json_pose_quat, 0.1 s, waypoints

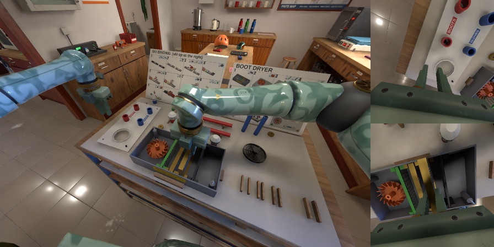R 408 43 117, 5 -1 -100, -22 -98 0, 15. L 533 454 135, 0 0 -100, -1 -100 0, 22. Base. Camera 157 15 493, 71 12 -70, 17 -98 0
{"right": {"position": [0.408, 0.043, 0.117], "rotation": [0.001, 0.994, -0.110, 0.027], "gripper": 0.015}, "left": {"position": [0.533, 0.454, 0.135], "rotation": [0.001, -1.000, 0.005, 0.001], "gripper": 0.022}, "base": [0.000, 0.000, 0.000]}

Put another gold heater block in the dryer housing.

{"right": {"position": [0.407, 0.043, 0.112], "rotation": [0.004, 0.994, -0.106, 0.018], "gripper": 0.000}, "left": {"position": [0.532, 0.453, 0.135], "rotation": [0.000, -1.000, 0.001, -0.002]}, "base": [0.000, 0.000, 0.001]}
